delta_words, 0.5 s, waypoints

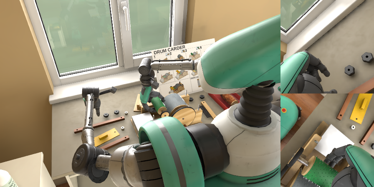R 52 666 808, 63 75 22, -71 67 -23, 48, tips 15 16 124, 24 79 125, 6 79 125, -10 43 56, -22 41 51. L -262 731 852, -1 100 -1, 32 0 -95, 17, tips 15 -24 125, 15 -70 125, 6 -43 74, -10 -40 66, -22 -39 60. Base. Camera 1655, -3 59 80, 100 5 0

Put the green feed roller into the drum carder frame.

R right 2 down 6 near 1 tipaway 1 ccw 1 close 14t501522495i499489498m500489497r500500500l501499501 L right 0 open 1t500500500i500500500m500500500r500500500l500500500 B500500500
